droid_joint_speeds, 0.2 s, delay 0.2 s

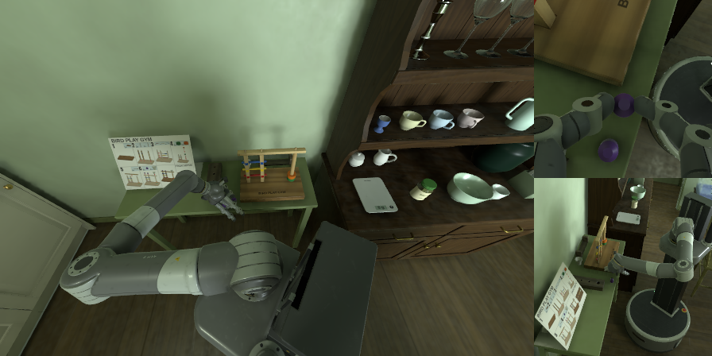R joints -37 93 -72 116 50 66 138, 379 -283 847, -40 -43 -81, -74 67 1, 18, tips 0 -21 175, 30 107 170, 0 20 177, -30 104 173. Torso joints 830. Base. Head -62 52. Camera -25 90 1693, 29 -54 -79, -88 -47 0

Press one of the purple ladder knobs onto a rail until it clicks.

[-0.06, -0.14, -0.09, 0.16, 0.03, -0.11, -0.17, 0.98, 0.000, 0.000, 0.000, 0.000, 0.000, 0.000, 0.000, 0.000, 0.000, 0.000, 0.000, 0.000, 0.001, 0.000, 0.000, 0.00, 0.00, 0.00]
